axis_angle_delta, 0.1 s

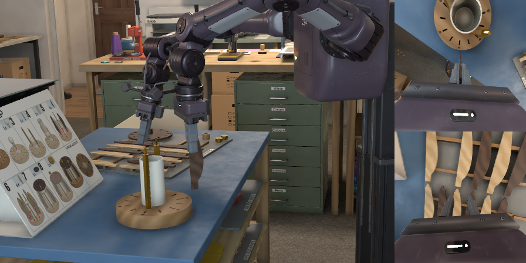R 559 -281 74, 25 2 -97, -33 -94 -10, 31. L 466 173 160, -2 -3 -100, 20 -98 2, 4. Base. Camera 668 1697 574, -14 -96 -24, -99 15 -4

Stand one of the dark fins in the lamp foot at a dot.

right position: 0.6 -2.6 -0.5; rotation: 0.05 0.74 -0.67 12.6
left position: 1.7 0.9 -0.5; rotation: 0.28 -0.28 -0.92 4.6; gripper: 0.0
base: 0.0 0.0 0.0
